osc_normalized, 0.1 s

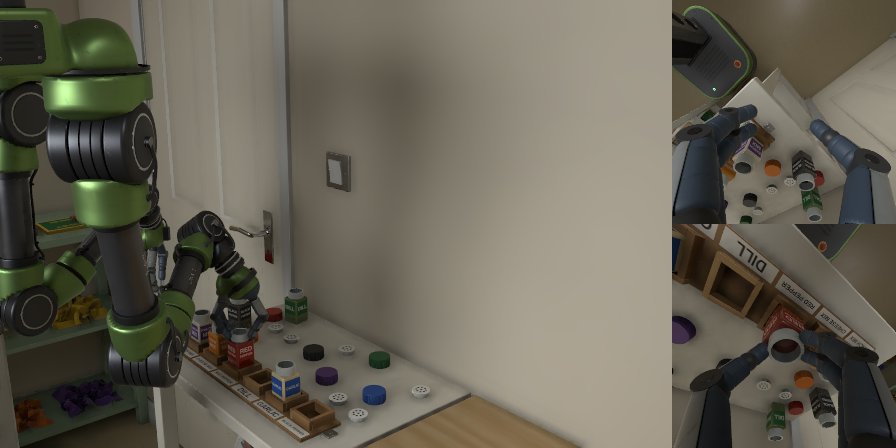R 437 38 952, 8 11 -99, -66 75 3, 31, tips 0 -24 144, 12 24 146, -12 24 146. L 393 350 991, 0 -1 -100, 71 70 0, 58, tips 0 38 145, 12 -37 147, -12 -37 147. Base. Camera -296 -1220 1596, 60 75 -27, 78 -62 -1

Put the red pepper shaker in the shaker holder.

[0.000, -0.001, -0.016, 0.000, 0.000, 0.000, 0.74, 0.000, 0.000, 0.000, 0.000, 0.000, 0.000, 0.000, 0.000, 0.000, 0.000, 0.000, 0.000, 0.000, 0.000, 0.000, 0.07, 0.000, 0.000, 0.000, 0.000, 0.000, 0.000, 0.000, 0.000, 0.000, 0.000, 0.000, 0.000]
